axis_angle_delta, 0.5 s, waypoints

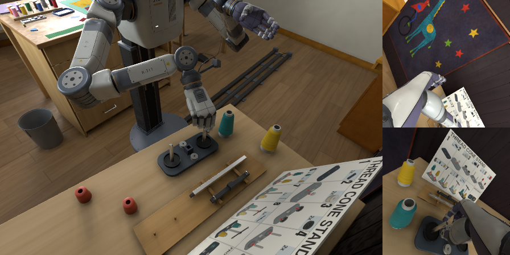R 565 -258 98, 7 -3 -100, 92 -38 7, 7, tips 13 32 124, 17 62 126, 7 45 69, -9 41 62, -21 40 56. L 544 23 348, 62 -78 -2, -76 -61 22, 96, tips 15 12 123, 21 -106 124, 4 -106 125, -13 -107 122, -28 -104 102. Base. Camera 837 -660 601, -44 53 -73, 76 65 2

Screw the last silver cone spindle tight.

right position: 0.0 0.0 0.0; gripper: 0.0; thumb: -0.2 1.5 -0.2; index: 0.4 -1.5 -0.3; middle: 0.0 0.0 -0.1; ring: 0.0 0.0 0.0; little: 0.0 0.0 0.0
left position: 0.0 0.0 0.0
base: 0.0 0.0 0.0
